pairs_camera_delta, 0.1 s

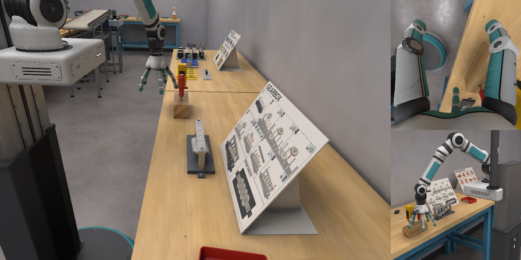R -186 -219 1324, -3 89 45, 80 29 -52, 158, tips 0 -90 147, 85 -28 146, 53 73 147, -52 73 147, -85 -28 147. Base. Camera 1372, 3 -89 -44

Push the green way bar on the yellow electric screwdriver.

position x=-4 y=-1 z=+0 grip=-1 thumb thumb_x=+0 thumb_y=+2 thumb_z=+0 index index_x=-2 index_y=+1 index_z=+0 middle middle_x=-1 middle_y=-1 middle_z=+0 ring ring_x=+1 ring_y=-1 ring_z=+0 little little_x=+1 little_y=+0 little_z=+0 | base forward=+0 left=+0 turn_left=+0.0
